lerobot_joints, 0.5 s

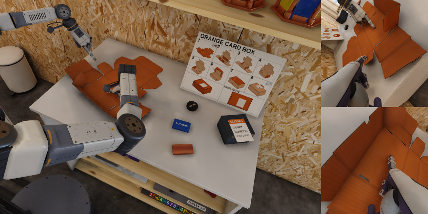R joints 57 14 -72 68 65 -74 -38, 556 -31 -3, -1 -38 -92, 5 92 -38, 72, tips 16 15 107, 24 161 61, 6 43 74, -10 40 66, -21 39 60. L joints 55 48 -55 64 90 -69 -82, 624 371 66, 19 21 -96, -14 97 19, 63, tips 16 -15 107, 27 -143 97, 6 -44 74, -10 -40 66, -22 -39 59. Torso joints 691. Base. Camera 124 -576 823, 52 38 -77, 67 -74 8
{"right_j1.pos": 56.7, "right_j2.pos": 13.9, "right_j3.pos": -72.3, "right_j4.pos": 68.3, "right_j5.pos": 65.4, "right_j6.pos": -73.6, "right_j7.pos": -38.1, "right_grip.pos": 75, "right_thumb_x.pos": 15.6, "right_thumb_y.pos": 15.5, "right_thumb_z.pos": 107.0, "right_index_x.pos": 23.6, "right_index_y.pos": 160.8, "right_index_z.pos": 61.3, "right_middle_x.pos": 6.2, "right_middle_y.pos": 43.3, "right_middle_z.pos": 73.9, "right_ring_x.pos": -9.9, "right_ring_y.pos": 40.3, "right_ring_z.pos": 66.0, "right_little_x.pos": -21.5, "right_little_y.pos": 39.4, "right_little_z.pos": 59.7, "left_j1.pos": 54.6, "left_j2.pos": 48.3, "left_j3.pos": -54.8, "left_j4.pos": 64.3, "left_j5.pos": 90.0, "left_j6.pos": -69.1, "left_j7.pos": -82.4, "left_grip.pos": 66, "left_thumb_x.pos": 15.9, "left_thumb_y.pos": -15.4, "left_thumb_z.pos": 107.0, "left_index_x.pos": 26.8, "left_index_y.pos": -143.1, "left_index_z.pos": 96.7, "left_middle_x.pos": 6.0, "left_middle_y.pos": -43.8, "left_middle_z.pos": 74.4, "left_ring_x.pos": -10.0, "left_ring_y.pos": -40.4, "left_ring_z.pos": 66.2, "left_little_x.pos": -21.7, "left_little_y.pos": -39.1, "left_little_z.pos": 59.1, "t1.pos": 690.6, "forward.pos": 0.0, "left.pos": 0.0, "turn_left.pos": 0.0}

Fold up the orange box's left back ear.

{"right_j1.pos": 57.2, "right_j2.pos": 12.0, "right_j3.pos": -74.5, "right_j4.pos": 65.9, "right_j5.pos": 63.9, "right_j6.pos": -75.5, "right_j7.pos": -38.1, "right_grip.pos": 72, "right_thumb_x.pos": 15.4, "right_thumb_y.pos": 15.8, "right_thumb_z.pos": 107.1, "right_index_x.pos": 31.5, "right_index_y.pos": 156.8, "right_index_z.pos": 74.3, "right_middle_x.pos": 6.3, "right_middle_y.pos": 43.7, "right_middle_z.pos": 74.4, "right_ring_x.pos": -9.9, "right_ring_y.pos": 40.4, "right_ring_z.pos": 66.1, "right_little_x.pos": -20.8, "right_little_y.pos": 39.5, "right_little_z.pos": 59.0, "left_j1.pos": 56.2, "left_j2.pos": 40.2, "left_j3.pos": -53.8, "left_j4.pos": 47.3, "left_j5.pos": 90.5, "left_j6.pos": -66.9, "left_j7.pos": -94.7, "left_grip.pos": 66, "left_thumb_x.pos": 15.5, "left_thumb_y.pos": -15.7, "left_thumb_z.pos": 107.1, "left_index_x.pos": 26.9, "left_index_y.pos": -143.2, "left_index_z.pos": 96.6, "left_middle_x.pos": 6.0, "left_middle_y.pos": -43.8, "left_middle_z.pos": 74.5, "left_ring_x.pos": -10.0, "left_ring_y.pos": -40.5, "left_ring_z.pos": 66.3, "left_little_x.pos": -21.3, "left_little_y.pos": -39.1, "left_little_z.pos": 58.7, "t1.pos": 690.0, "forward.pos": -0.1, "left.pos": 0.1, "turn_left.pos": 0.0}
